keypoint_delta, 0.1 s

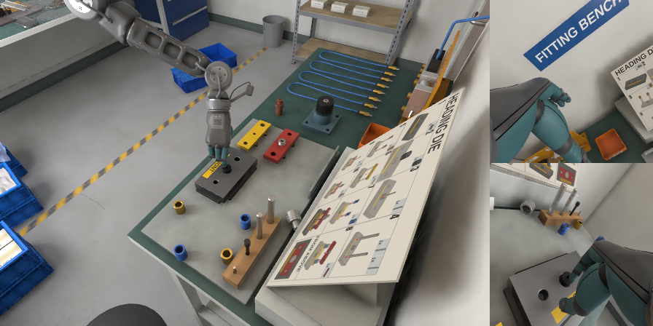R -73 595 566, -1 100 -2, -7 -2 -100, 19, tips 15 22 124, 15 69 125, 6 43 74, -10 40 66. L 320 161 682, 0 100 0, -83 0 56, 96, tips 15 12 123, 21 -106 124, 4 -106 125, -13 -107 122. Camera 658, -2 74 67, 100 3 0

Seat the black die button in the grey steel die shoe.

R498513503499499509499500500t500499500i500503500m500500500r500500500 L500500501
